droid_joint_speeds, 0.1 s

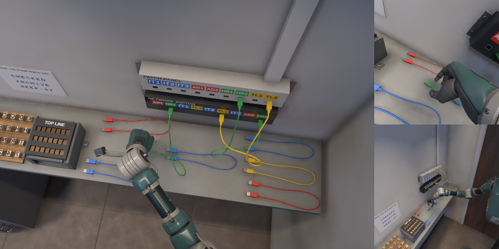R joints 38 22 -46 94 21 -74 51, 605 -18 927, 0 18 -98, 100 -3 0, 14, tips 15 26 125, 16 67 125, 6 43 74, -10 41 67, -21 39 59. Torso joints 790. Base. Camera 247 -250 2076, 38 6 -93, 15 -99 0

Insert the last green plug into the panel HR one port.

[-0.02, -0.02, -0.01, -0.15, -0.02, 0.14, -0.04, 0.85, 0.000, 0.000, 0.000, 0.000, 0.000, 0.000, 0.000, 0.000, 0.000, 0.000, 0.000, 0.000, 0.000, 0.000, 0.000, -0.001, 0.000, 0.000, 0.00]
